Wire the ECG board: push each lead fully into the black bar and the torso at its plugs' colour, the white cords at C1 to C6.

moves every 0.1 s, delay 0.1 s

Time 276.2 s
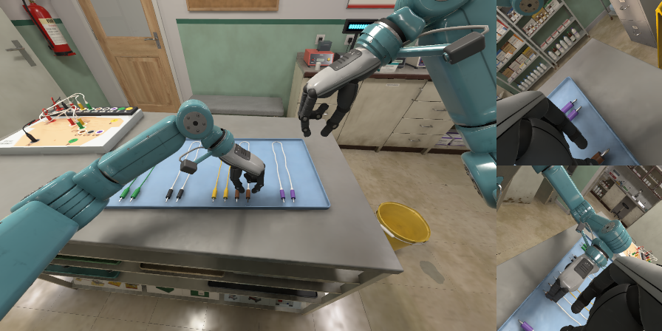C543 R536540324501600499400501503010t515529625i515564626m507544574e599538290 L502585321500600500400500506007t515469625i515437625m507456574e418560297 E500543

L500510499
L500507500
L500503500
hold
Lt500497500i500503500
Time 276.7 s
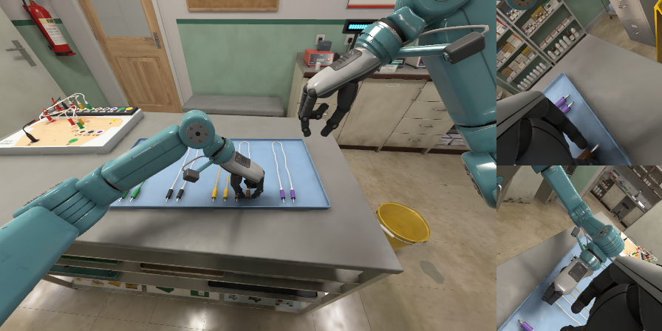C543 R536540324501600499400501503010t515529625i515564626m507544574e599538290 L502589321500600500400500506007t515469625i515437625m507456574e418563296 E500543

Lt500494500i501505500
hold
Lt500494500i501505500
Lt500498499i500502499
Lt500494498i500505498m500500499
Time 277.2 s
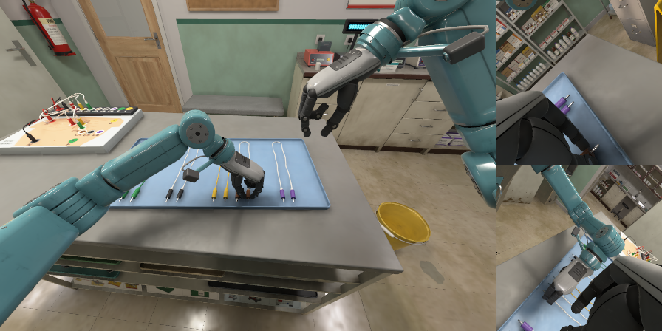C543 R536540324501600499400501503010t515529625i515564626m507544574e599538290 L502588321500600500400500506001t515465625i516441626m507456574e418563296 E500543

Lt501490496i501509496m500500497
Lt501489496i502510497
Lm500500497
Lm500500497
Lm500500497
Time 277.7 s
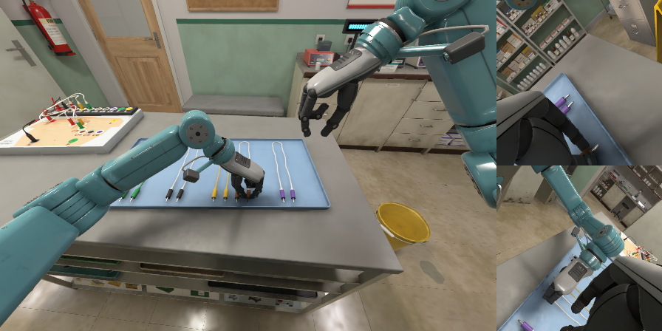C543 R536540324501600499400501503010t515529625i515564626m507544574e599538290 L502589321500600500400500506000t515464624i516442625m507456571e418563296 E500543

Lm500500497
hold
Lm500500497
L500498500
L500495500m500500497
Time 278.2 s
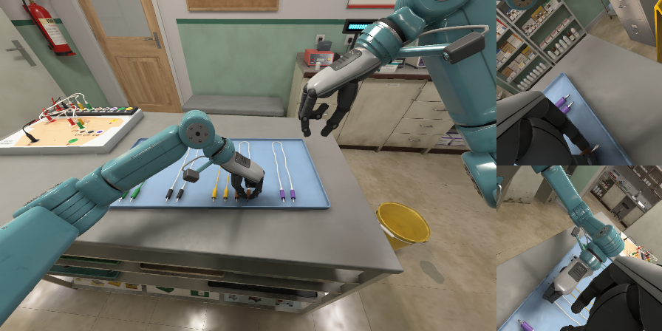C543 R536540324501600499400501503010t515529625i515564626m507544574e599538290 L502589321500600500400500506000t515464624i516442625m507456566e418563296 E500543

L500488500
L500480500
L500473501503499500500m500499498
L501468504510499500500e497480506
R496499502 L500467507517499500500
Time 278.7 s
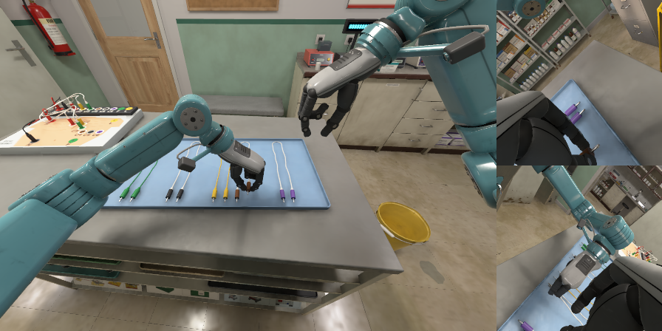C543 R536540324501600499400501503010t515529625i515564626m507544574e599538290 L502579321500600504400500505000t515464624i516442625m507455563e418559297 E500543

R489498505 L500470509523499500500
R480498509501500500500 L500474511526499499500
R471496513 L500476512528500499500
R466495516502500500500 L500476512528500500500
R465496517 L500477512528499500500
